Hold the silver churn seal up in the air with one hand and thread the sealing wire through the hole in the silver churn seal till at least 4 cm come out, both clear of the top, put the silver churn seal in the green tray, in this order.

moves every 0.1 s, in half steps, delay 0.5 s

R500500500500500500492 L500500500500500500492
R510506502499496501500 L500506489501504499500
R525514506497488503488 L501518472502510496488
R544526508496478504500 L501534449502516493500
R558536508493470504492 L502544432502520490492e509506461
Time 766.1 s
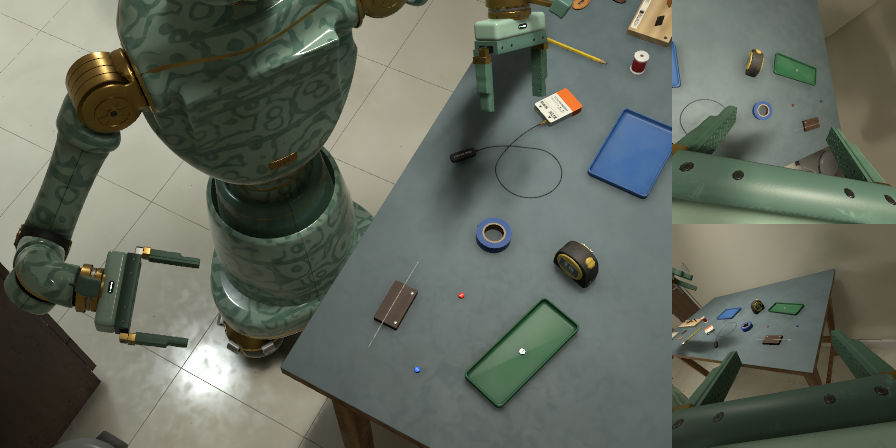C559 R426774381596529494490513401110e348809429 L549764454505575434424460449110e571769540

R568540510491466505500 L505550424503524489500e509530437
R569542511493466507492 L502552421503526489492e502554418
R569542511493466507500 L500554419503526486500e494564409
R566542511491466505492 L500552419503526486492
R566542511491466505500 L500552419503526489500
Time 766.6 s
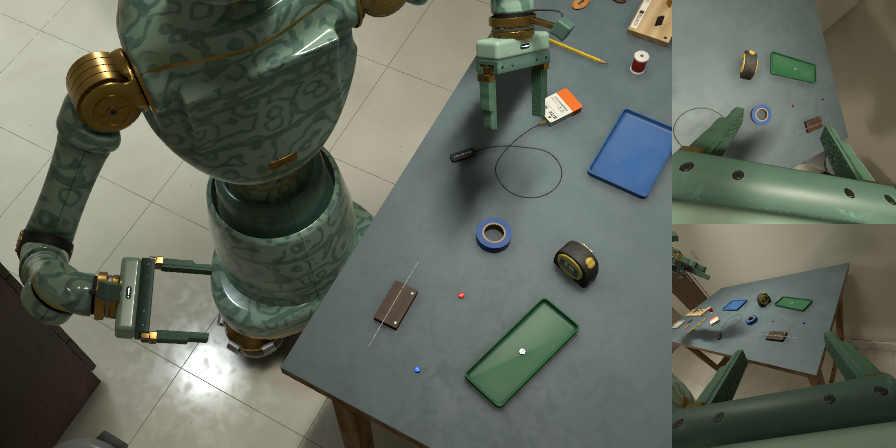C559 R433778382595531505502511401086e349809426 L549769447502576435418464455086e572768538

R566542511491466505492 L500554419503526489492
R568542510491466505500 L500556419502526487500
R566542511493466507492e573482461 L500554419502526487492
R566542511491466508500e577480462 L500552419502526487500
R565542510490466507492 L502552421503526486492
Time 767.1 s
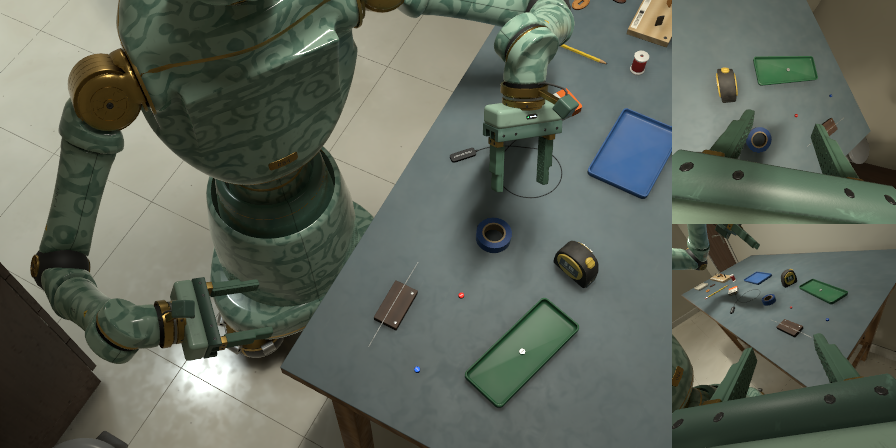C559 R452790384587538531532504405070e359806414 L549783425496579439406475475070e571780517

R565542507491466505500 L502554421505526487500e458526427
R563542509491466505492 L500554419503526489492
R563542509491466508500 L499554421502526487500
R563542509491466508492 L500554422502526487492
R555536506491472505500 L502546432502522487500
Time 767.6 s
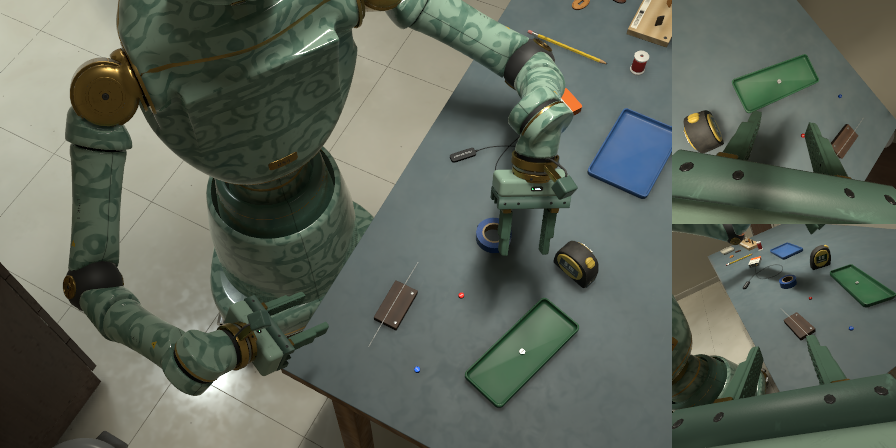C559 R469801386571546554560501420046e377801403 L549797404490582443401486498046e563791497

R538526502493480504500 L501532452502516490500
R521514502494488503500 L498516472500510494500
hold
L499500499
hold
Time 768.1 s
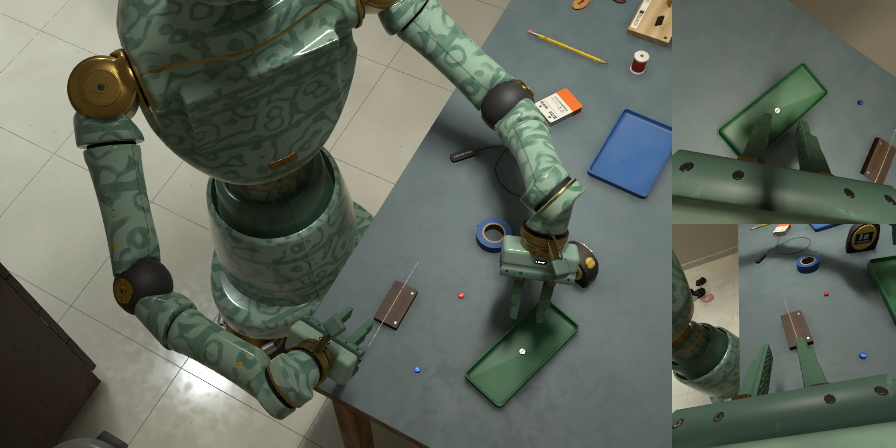C559 R487813388548553570582500443030e402790396 L550812382486585449402497522030e553795478

R500498500500500500486 L500498500500500500496
R503504503 L500504500
R505512509 L499512499
R508520512500502500500 L499524499501500499500
R510526513 L497532497503502497500
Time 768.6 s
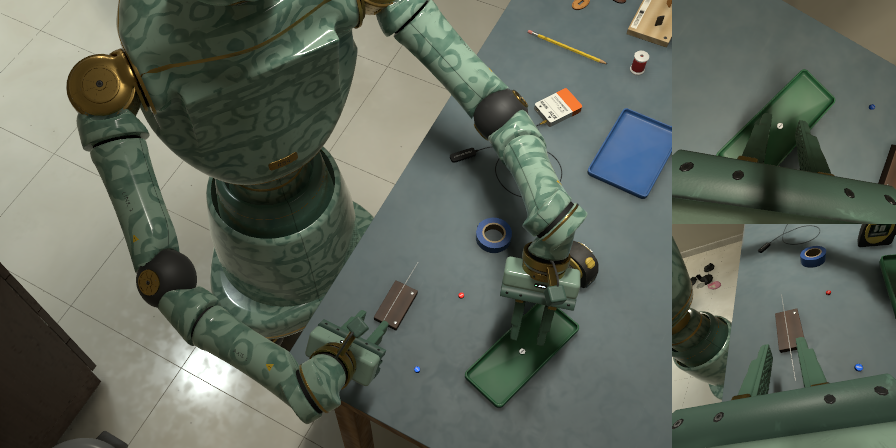C559 R491816388542556571586500450030e412784396 L550815377486586451404500528030e549793472

R510532513 L494538497504502499500
R508536512 L496538498
R504532507 L499532501
R501524504 L500522503
R499514501 L500512500
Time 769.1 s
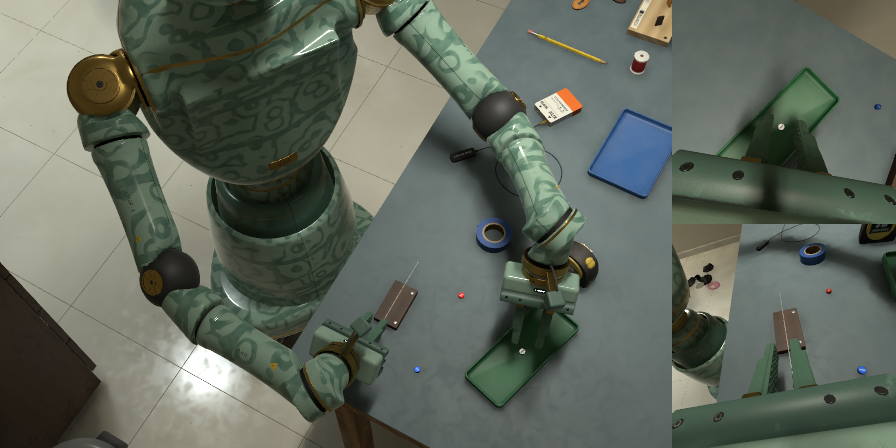C559 R493819390542556571586500449016e413785396 L550819377486586452404500528026e548794472

R499504501500502500500
hold
hold
L500498503
hold
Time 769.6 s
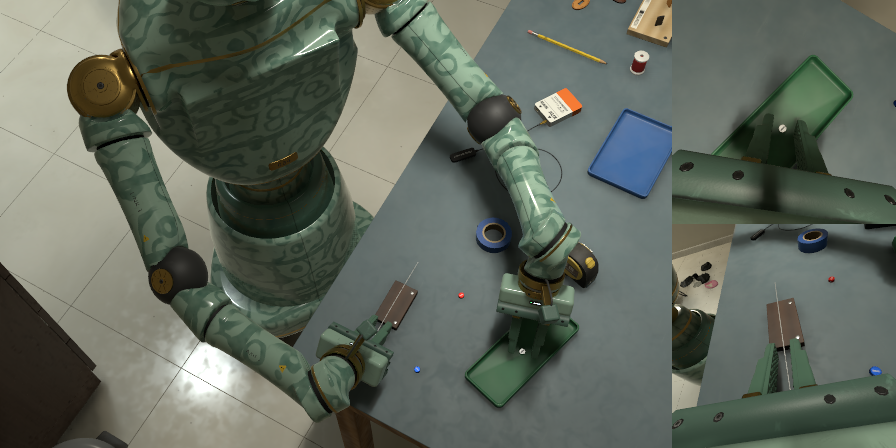C559 R494827392542556571586500449016e416788399 L549827376486587453404500529026e546796472

hold
L499502501
L499504501
L499506501
L499506501
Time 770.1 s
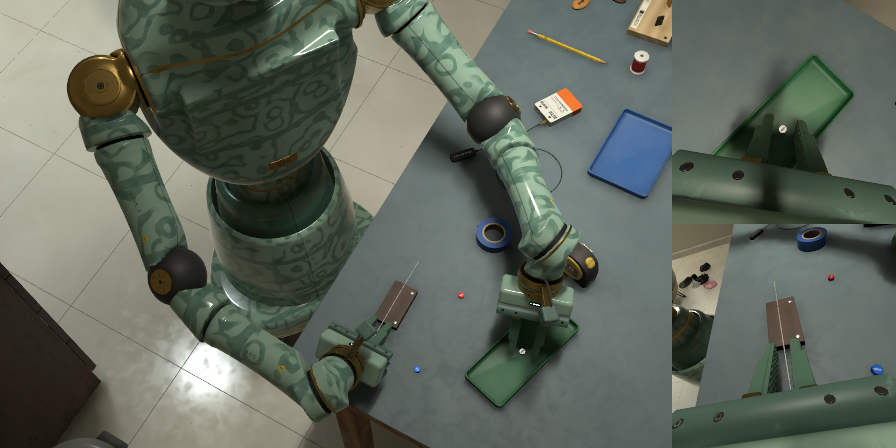C559 R494827392543556571586500448016e415789399 L549827376486587453404500529026e546796472

L500506500e510492504
L500506500e517488506
L501508501e515488507
L500498500e497502500
L501498501
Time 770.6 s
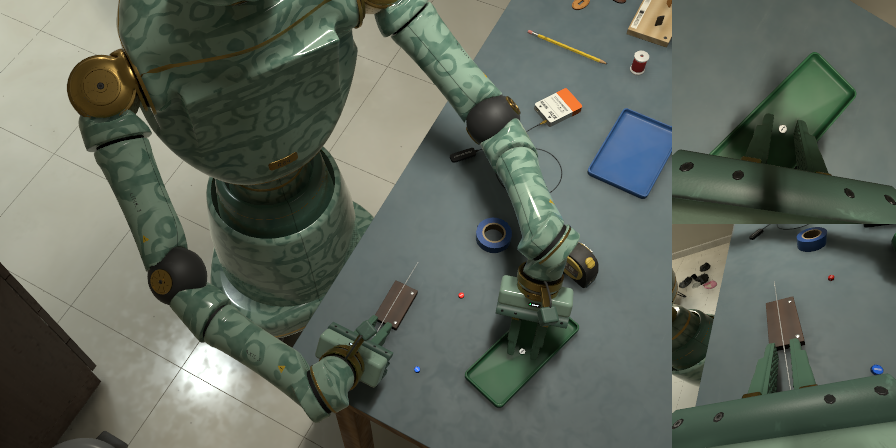C559 R494827392543556571586500448016e415789399 L549829376486587453404500529026e546797472

hold
hold
L499500501
hold
L499498501500500500490
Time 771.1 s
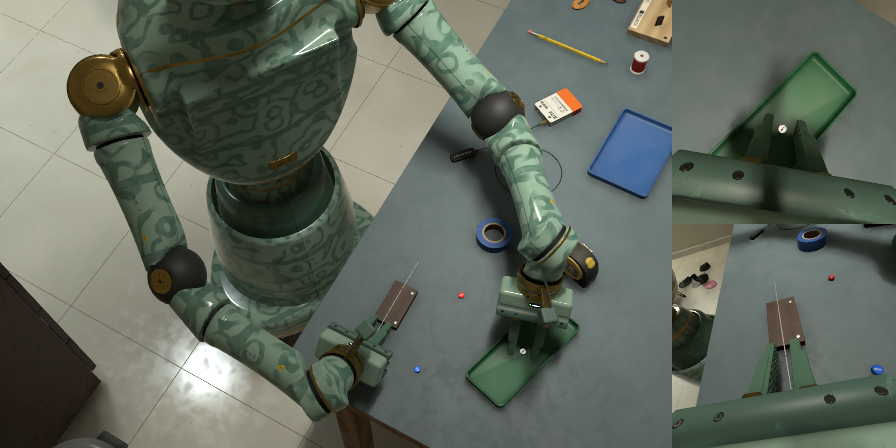C559 R494827392543556571586500448016e415789399 L549829376486587453404500529026e548795473

hold
hold
hold
R499498501500500500484 L500498500500500500491
hold
L499498501
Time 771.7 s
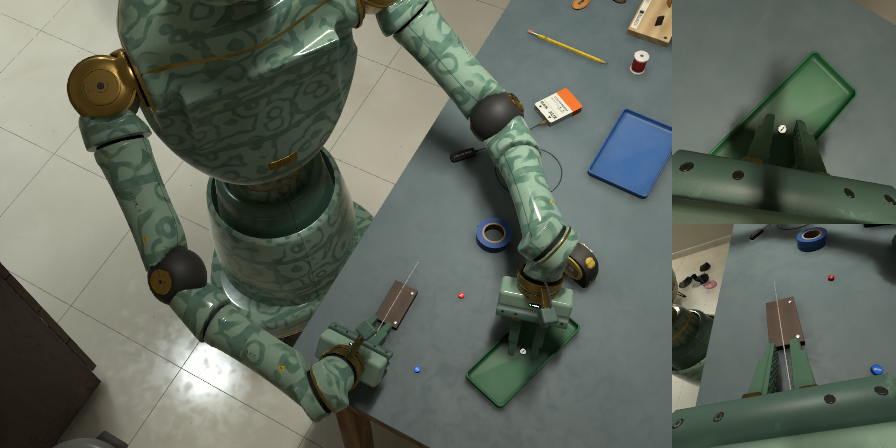C559 R494827392543556571586500448016e415789399 L549829376486587453404500529016e548796473

hold
R500494500 L500494503500500500497
R500474500 L499478501
R497452497501502501500 L496458501499502499500
R486432486504510504500 L487438507497504497500
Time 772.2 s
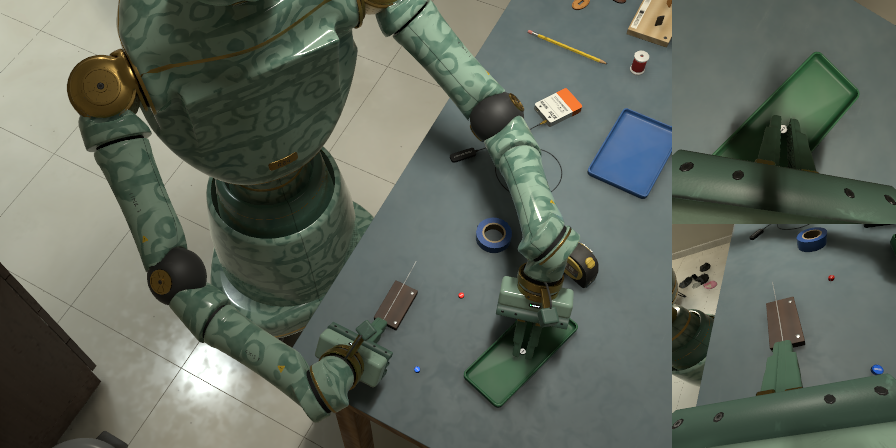C559 R494827392543556571586500448000e415789399 L549829376486587453404500529009e547796473

R475428477508518506500 L476432512494508494500
R464442465511524509500 L457438519489512491500
R458460459514528512500 L441450526485518490500
R458470459517530512500 L433460528485520490500
R459470457517530512500 L430462531485520487500
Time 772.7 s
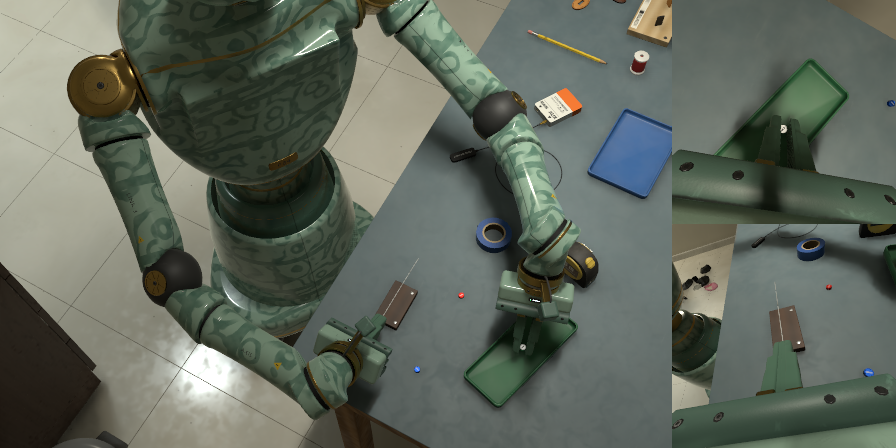C559 R493820391543556571585501447000e414788398 L549823377486587453404501529009e549794473

R457472458517528512500 L429466532485522487500
R460472458515528513500 L429466529483522488500e495516515
R467474462514530512500e467506501 L427468522485520490500e490516507
R478474468514530512500 L427470517485520490500e487512498
R499484487511522509500 L440480507489516491500
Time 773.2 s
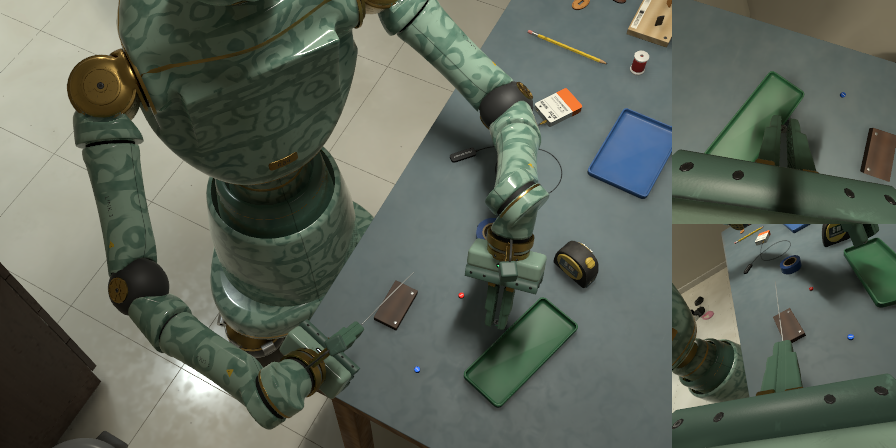C559 R484808381555552565569516429000e401786394 L535809383487582444410513541009e552795478

R518490502508514506500 L458488499493510496500
R517496506503508503500 L477496497496504498500
hold
L499498501500502500500
hold
